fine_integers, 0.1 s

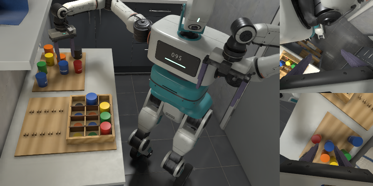R 251 -595 123, 0 1 -100, 94 -33 0, 68. L 217 214 333, 0 0 -100, 0 100 0, 128. Base. Camera 933 326 911, -62 -38 -68, -59 80 9
25090,-59479,12275,-25611,-18109,-113,6809,21724,21449,33304,-16,31393,-36,12800,0,0,0

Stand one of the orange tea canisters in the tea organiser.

23752,-64254,11861,-24462,-19723,18,6859,21728,21450,33308,-16,31396,-27,12800,-4,3,0
